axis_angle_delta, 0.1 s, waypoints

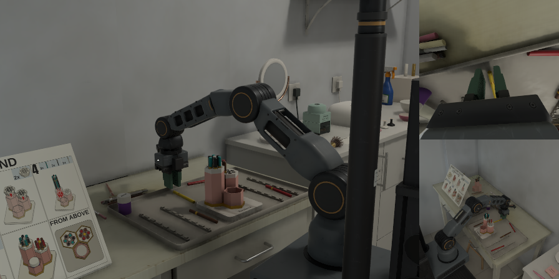R 636 -5 39, 0 0 -100, -20 -98 0, 20. Base. Camera -386 956 537, 65 -72 -25, -75 -66 -2

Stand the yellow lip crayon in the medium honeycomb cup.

position: 0.0 0.0 -2.1; rotation: 0.57 -0.71 0.41 0.4; gripper: 2.0
base: 0.0 0.0 0.0
